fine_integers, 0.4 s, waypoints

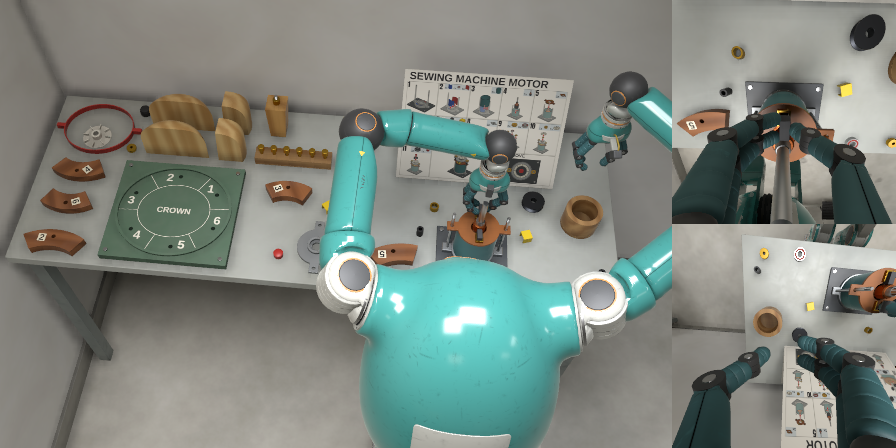R 456 -281 308, 0 1 -100, -14 99 1, 29, tips 0 -24 146, 12 23 146, -12 23 147. L 402 -53 168, 1 1 -100, -2 -100 -1, 8, tips 0 14 145, 12 -11 146, -12 -11 146. Base. Camera -605 172 1668, 52 7 -85, 11 -99 -1
45636,-28124,30787,2202,-31313,-159,2950,0,-2383,14561,1151,2295,14625,-1152,2258,14654,40198,-5267,16783,-31349,300,-106,824,0,1391,14476,1152,-1142,14616,-1152,-1144,14648,0,0,0

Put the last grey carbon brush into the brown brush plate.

45651,-28125,30772,2198,-31310,-159,2970,0,-2392,14558,1151,2307,14619,-1151,2270,14649,39939,-5100,15864,-30442,-51,-49,0,0,852,14267,1152,-684,14424,-1152,-730,14513,15,-12,-1
